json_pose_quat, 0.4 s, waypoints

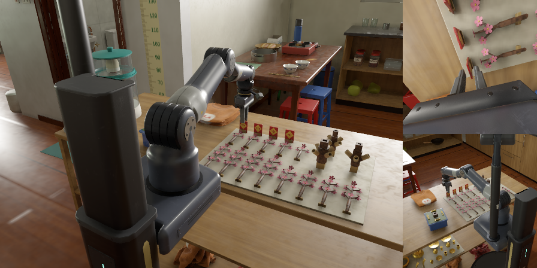R 729 85 838, 1 0 -100, -100 -2 -1, 22. Base. Camera -543 -474 1449, 76 48 -44, 52 -85 -3
{"arm": {"position": [0.729, 0.085, 0.838], "rotation": [0.004, -0.713, 0.701, -0.001], "gripper": 0.022}, "base": [0.000, 0.000, 0.000]}

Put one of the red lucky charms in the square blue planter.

{"arm": {"position": [0.729, 0.085, 0.822], "rotation": [0.000, -0.713, 0.701, 0.000]}}
